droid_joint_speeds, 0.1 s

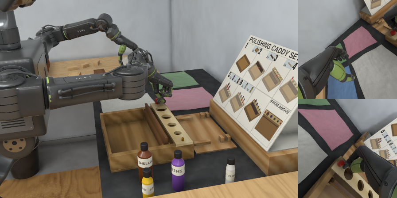R joints 87 -8 -91 70 54 -77 68, 524 155 85, -3 -7 -100, 97 23 -5, 0, tips 9 56 117, 20 32 117, 6 45 71, -10 40 61, -21 40 55. L joints 89 87 -75 115 -101 70 -151, 441 407 189, -1 0 -100, -100 0 1, 65, tips 15 -7 124, 21 -87 125, 4 -87 125, -13 -87 122, -28 -90 109. Torso joints 376. Base. Camera 244 -988 591, 18 91 -39, 98 -21 -5

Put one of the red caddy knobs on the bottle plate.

[0.07, 0.04, 0.07, 0.05, 0.03, -0.04, -0.02, 1.00, 0.000, 0.000, 0.000, 0.000, 0.000, 0.000, -0.001, 0.009, -0.009, 0.001, 0.005, -0.010, 0.000, 0.000, 0.000, 0.00, 0.00, 0.00, 0.00, 0.00, 0.00, 0.00, 0.32, 0.000, 0.000, 0.000, 0.000, 0.000, 0.000, 0.000, 0.000, 0.000, 0.000, 0.000, 0.000, 0.000, 0.000, 0.000, 0.000, 0.000, 0.000, 0.00]
